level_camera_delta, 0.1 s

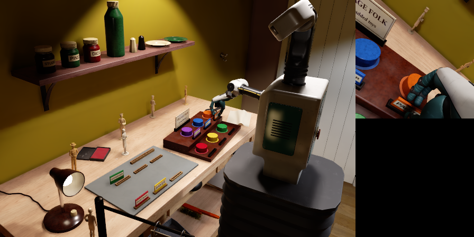R 242 718 1640, -6 100 3, -86 -7 51, 16, tips 14 30 124, 24 62 125, 6 61 125, -10 41 61, -22 40 56. Base. Camera 1684, 1 42 91, 100 -2 0

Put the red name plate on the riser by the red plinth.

R500499500500500500501t500500500i500501500m500500500r500500503l501500502 B500500500
